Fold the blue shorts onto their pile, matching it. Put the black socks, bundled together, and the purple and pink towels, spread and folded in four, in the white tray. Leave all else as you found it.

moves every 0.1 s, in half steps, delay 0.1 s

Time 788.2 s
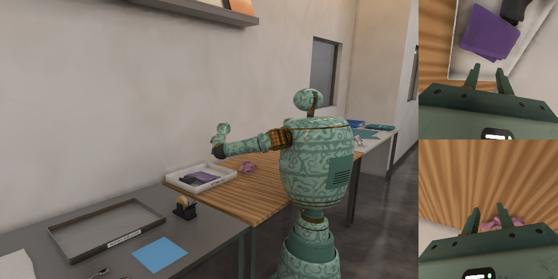C512 R642625743489597523476520405038e712601712 L510624698473592528425462554026e519593614

L485538554506508513493
L484544556508508513500
L483548553508508513494
L480550550508508513500
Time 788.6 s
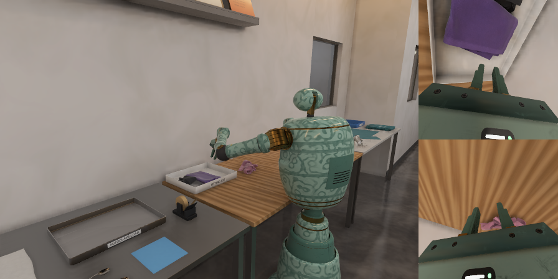C512 R642625743489597523476520405038e712601712 L506633710467588533432453556013e525598621

L480552546507508511495
L481556542506508508500
L482558540506506508500
L483560536506504508500
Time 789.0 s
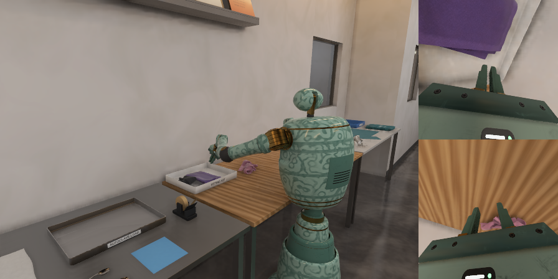C512 R642625743489597523476520405038e712601712 L501646720463584539438446558007e531602628

L482560532504504508493
L485548524504504508500
L490534516
L495516507501502503500
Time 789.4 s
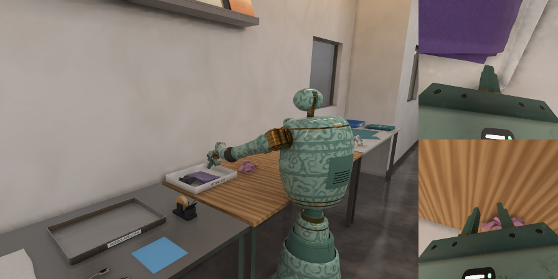C512 R642625743489597523476520405038e712601712 L498658726459581542443442558000e537603634

hold
hold
L500504500502500501500
L499510504503500503500
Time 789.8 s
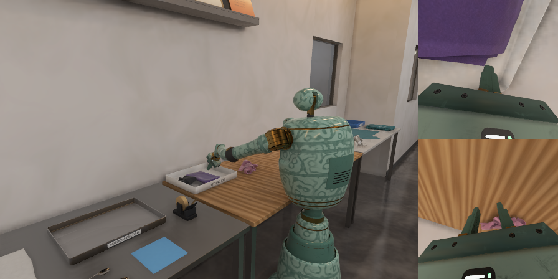C512 R642625743489597523476520405038e712601712 L498659727459581542444441558000e537604634

L498514506505500504500
L497516508505500504500
L497518508505500504500
L497518509505500504500
